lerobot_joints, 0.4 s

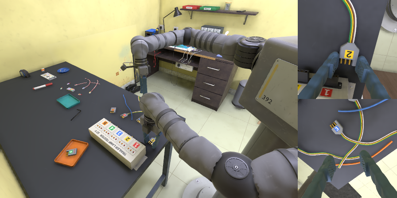R joints 83 76 -83 103 -117 107 -8, 459 -426 162, -3 16 -99, 2 -99 -16, 46. L joints 71 -12 -88 65 -142 103 83, 480 -188 30, 1 -3 -100, -61 79 -3, 32. Camera 589 241 629, -18 -78 -60, -97 23 -1
{"right_j1.pos": 83.1, "right_j2.pos": 76.1, "right_j3.pos": -83.1, "right_j4.pos": 103.4, "right_j5.pos": -116.6, "right_j6.pos": 106.8, "right_j7.pos": -8.4, "right_grip.pos": 37, "left_j1.pos": 71.4, "left_j2.pos": -11.7, "left_j3.pos": -88.2, "left_j4.pos": 65.5, "left_j5.pos": -141.7, "left_j6.pos": 103.5, "left_j7.pos": 82.5, "left_grip.pos": 25}

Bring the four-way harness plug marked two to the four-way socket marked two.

{"right_j1.pos": 69.1, "right_j2.pos": 72.8, "right_j3.pos": -80.2, "right_j4.pos": 80.6, "right_j5.pos": -77.0, "right_j6.pos": 102.7, "right_j7.pos": -38.1, "right_grip.pos": 37, "left_j1.pos": 63.6, "left_j2.pos": 4.2, "left_j3.pos": -81.2, "left_j4.pos": 92.5, "left_j5.pos": -148.7, "left_j6.pos": 81.9, "left_j7.pos": 93.9, "left_grip.pos": 0}
